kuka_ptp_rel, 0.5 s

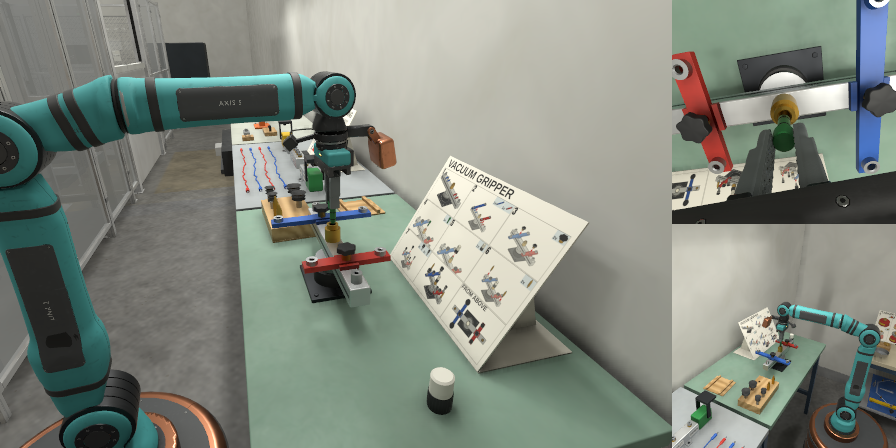R joints 18 -5 95 0 90 2, 582 -173 205, 0 0 -100, 34 94 0, 19. Camera 90 -813 513, 56 72 -41, 78 -62 -2

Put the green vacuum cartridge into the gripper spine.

PTP_REL {A1 -0.06, A2 -0.12, A3 1.46, A4 0.00, A5 -1.33, A6 0.06}
GRIP(0.5)
